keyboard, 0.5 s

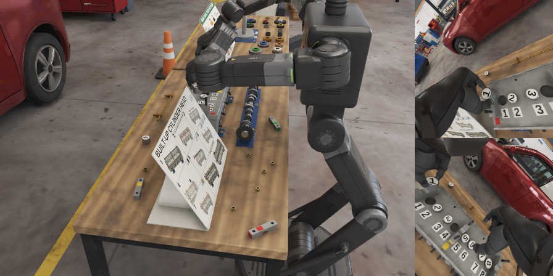R -9 616 1538, -1 100 -1, -99 -1 -12, 41, tips 15 8 125, 15 84 125, 6 44 74, -10 40 66, -21 39 59. L -49 639 1342, 0 100 0, 100 0 10, 16, tips 15 -24 124, 15 -66 126, 6 -45 63, -10 -43 56, -22 -41 51. Base. Camera 860, -1 55 84, 100 1 0

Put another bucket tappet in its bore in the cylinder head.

R> s1 x1 L> d5 f62 w6 q3 x15
